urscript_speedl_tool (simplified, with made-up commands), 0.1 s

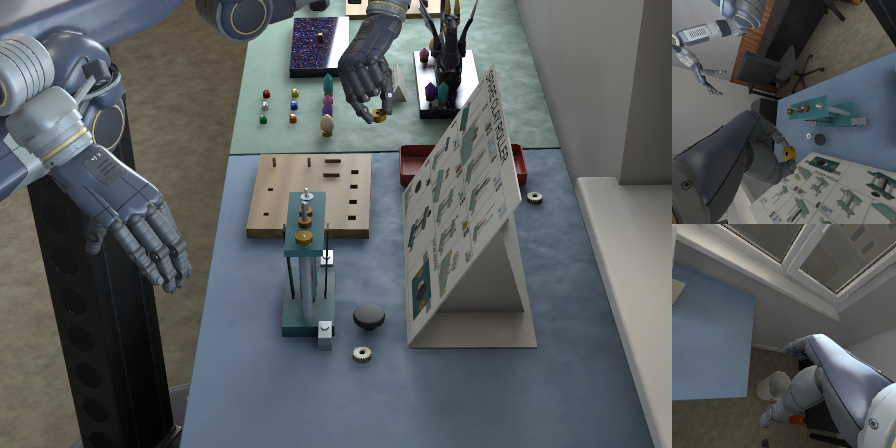R -238 714 993, 0 100 0, 90 0 -44, 96, tips 15 -12 123, 21 106 124, 4 106 125, -13 107 122, -28 104 102. L 38 808 1489, 27 90 -33, 77 0 63, 10, tips 15 -29 124, 15 -64 125, 6 -45 63, -10 -43 56, -22 -41 51. Base. Camera 1100, -2 56 83, 100 3 0

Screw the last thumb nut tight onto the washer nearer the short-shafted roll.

right: speedl(in_tool([0.000, 0.000, 0.000, 0.00, 0.00, 0.00]), a=5)
right: rq_move(0)
right: set_thumb([0.000, 0.000, 0.000])
right: set_index([0.000, 0.000, 0.000])
right: set_middle([0.000, 0.000, 0.000])
right: set_ring([0.000, 0.000, 0.000])
right: set_little([0.000, 0.000, 0.000])
left: speedl(in_tool([0.094, -0.207, 0.025, 0.18, 0.02, 0.30]), a=5)
left: rq_move(255)
left: set_thumb([0.000, 0.000, 0.000])
left: set_index([0.000, 0.000, 0.000])
left: set_middle([0.000, 0.000, 0.000])
left: set_ring([0.000, 0.000, 0.000])
left: set_little([0.000, 0.000, 0.000])
set_base([0.000, 0.000, 0.00])
